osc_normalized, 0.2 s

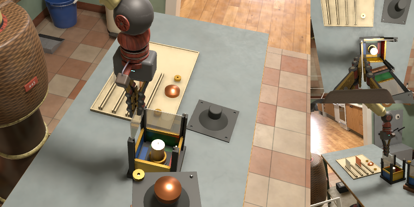R 662 -52 229, 1 0 -100, 97 23 1, 2. Base. Camera 977 -569 881, -31 62 -72, 88 47 2

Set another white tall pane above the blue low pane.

[0.002, 0.003, -0.188, 0.000, 0.000, 0.000, 1.00, 0.000, 0.000, 0.000]
